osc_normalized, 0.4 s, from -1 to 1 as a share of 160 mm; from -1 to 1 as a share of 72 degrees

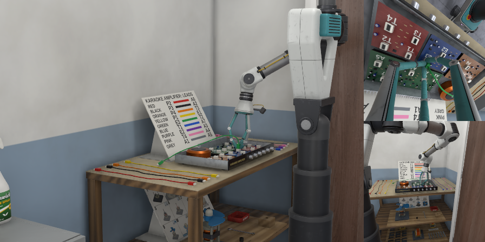R 487 -417 887, 3 21 -98, 2 98 21, 2, tips 0 0 195, 11 3 198, -10 5 198. Base. Camera -606 1649 1345, 55 -82 -15, -83 -56 0

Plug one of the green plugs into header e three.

[-0.002, -0.005, 0.027, 0.000, 0.000, 0.000, 0.95, 0.000, -0.051, 0.015, 0.191, 0.038, 0.078, -0.190, 0.073, 0.082, 0.000, 0.000, 0.000]
